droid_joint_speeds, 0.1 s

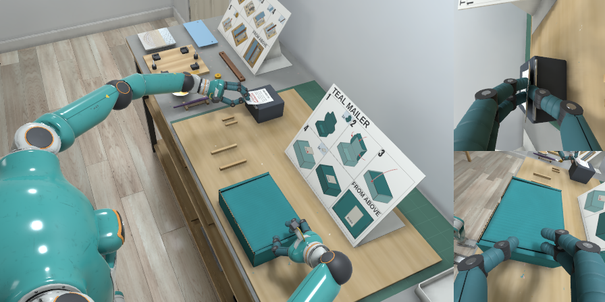R joints 70 49 -37 68 114 -78 4, 584 -129 137, -1 80 -60, 95 20 24, 31, tips 0 -24 145, 12 24 146, -12 24 146. L joints 77 59 -96 29 31 42 79, 749 459 103, 86 -42 -29, -31 1 -95, 0, tips 0 4 144, 12 -7 146, -12 -7 146. Torso joints 458. Base. Camera 211 -592 1091, 27 62 -74, 92 -40 0

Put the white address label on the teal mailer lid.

[0.00, 0.00, 0.00, 0.02, 0.00, 0.01, 0.01, 0.83, 0.000, 0.000, 0.000, 0.000, 0.000, 0.000, 0.000, 0.000, 0.000, 0.21, 0.60, 0.02, 0.94, -0.06, -0.37, -0.03, 1.00, 0.000, 0.000, 0.000, 0.000, 0.000, 0.000, 0.000, 0.000, 0.000, 0.000, 0.000, 0.000, 0.00]
